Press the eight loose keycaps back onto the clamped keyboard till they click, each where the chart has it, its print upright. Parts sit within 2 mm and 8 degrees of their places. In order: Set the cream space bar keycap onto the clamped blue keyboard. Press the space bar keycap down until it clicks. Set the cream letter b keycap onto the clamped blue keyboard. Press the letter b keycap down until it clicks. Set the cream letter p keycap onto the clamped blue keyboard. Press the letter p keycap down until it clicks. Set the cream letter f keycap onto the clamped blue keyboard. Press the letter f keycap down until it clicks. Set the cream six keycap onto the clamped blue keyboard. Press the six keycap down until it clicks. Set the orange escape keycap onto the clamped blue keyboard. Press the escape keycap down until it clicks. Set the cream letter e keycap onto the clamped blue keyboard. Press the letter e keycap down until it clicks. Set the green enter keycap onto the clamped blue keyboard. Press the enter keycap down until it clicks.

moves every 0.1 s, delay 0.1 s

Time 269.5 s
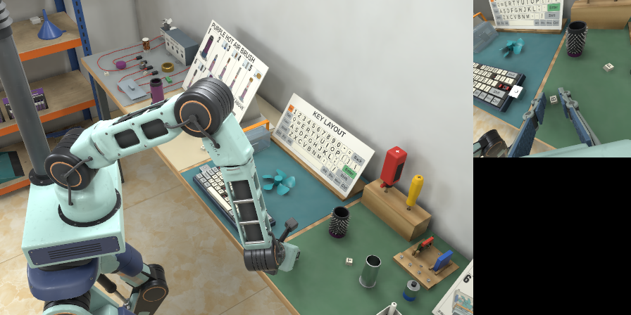C541 R538759450528572563591500459032e490628429

hold
hold
hold
hold
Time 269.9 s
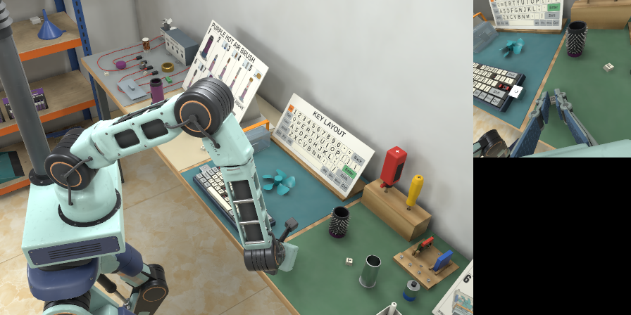C541 R538759450528572563591500459014e490628429

hold
hold
R500497500
R499492501
R497483503499503502500
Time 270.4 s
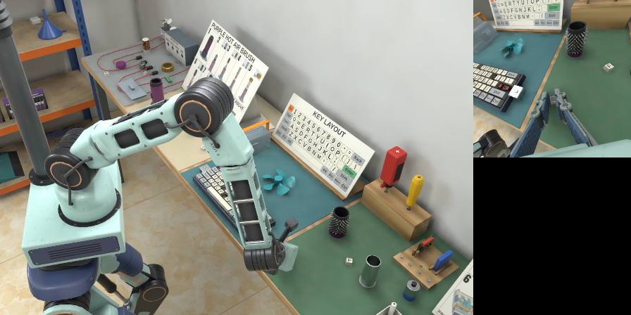C541 R538758450528572563591500459014e490628429

R494475507498507504500
R489473514496514507500
R483475520494521510500
R479481524493526510500
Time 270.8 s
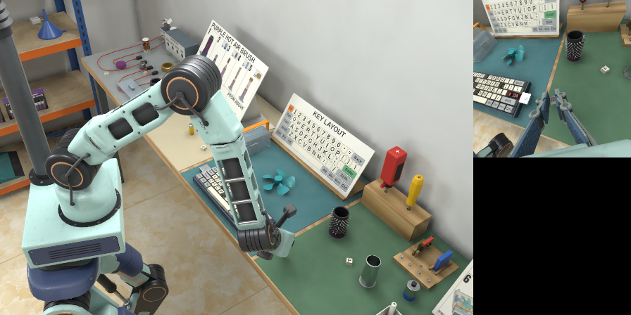C541 R536749453531576557586503449014e482617435

R478487526493528510500
R478493527494529509500
R478496527494529508500
R478498524494527506500
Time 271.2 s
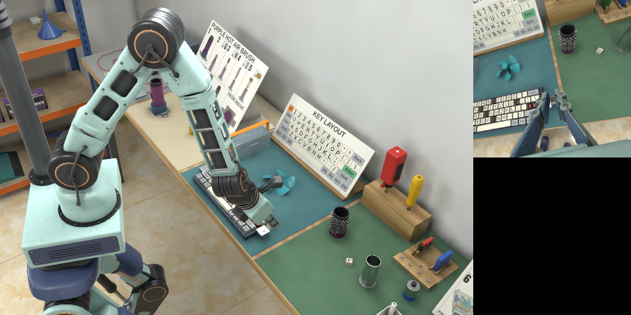C541 R527743464538586534557507418014e466601450

R480500523495525504500
R483501521496523502500
R486500518496521501500
R487500517497519500500
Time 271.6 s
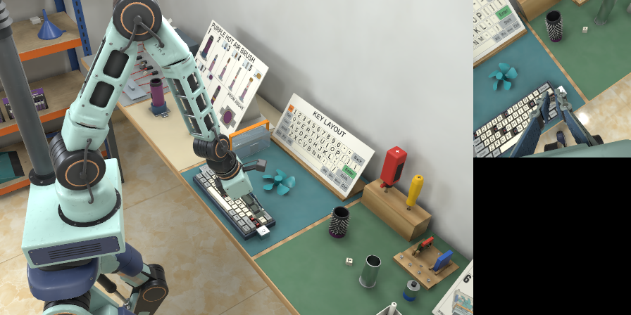C541 R518742473541590511521502402014e455598468

R487500517497518500500
R487501517496518499500
R487501518496519498500
R487500519496520497500
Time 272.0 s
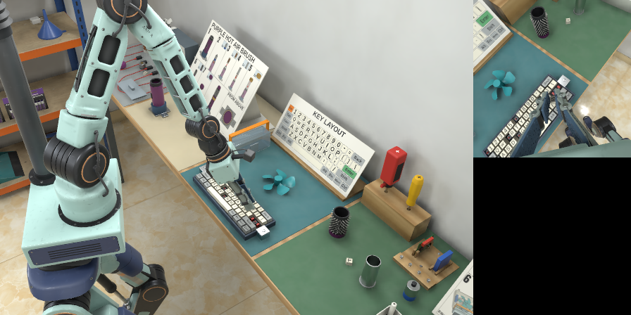C541 R512743480542591494493497400014e443600488

R484501520496522496500
R481502524495526494500
R479502527494528491500
R479502528494528490500e438556547
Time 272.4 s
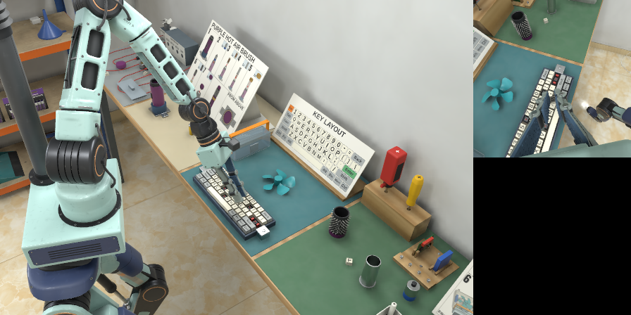C541 R505743488542587474459493409014e422612510

R480504526494526489500e448557537
R482507522495522490500e464551525
R486509516496518492500e477542518
R490510511497513494500
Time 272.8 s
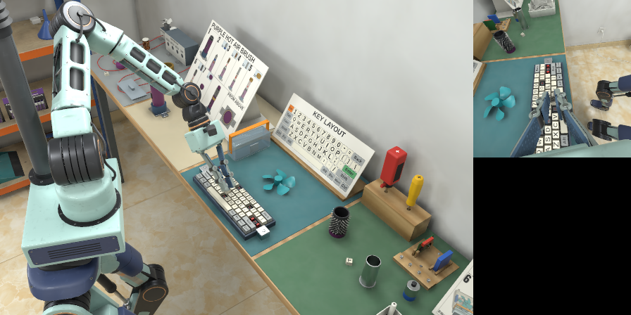C541 R496744499541577451426496432014e399635526

R494511507498508496500
R498509504500504498500
R499506501
hold
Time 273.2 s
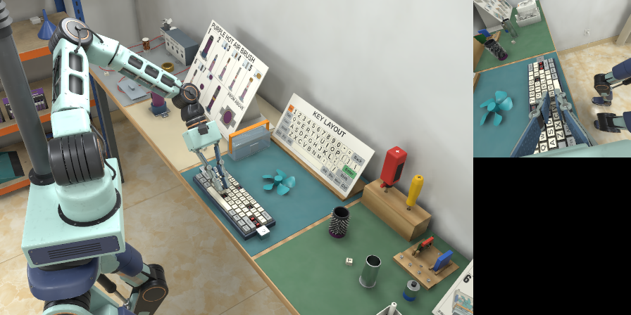C541 R494748503539572443418500443014e396646530

R500500500
hold
hold
R501500499
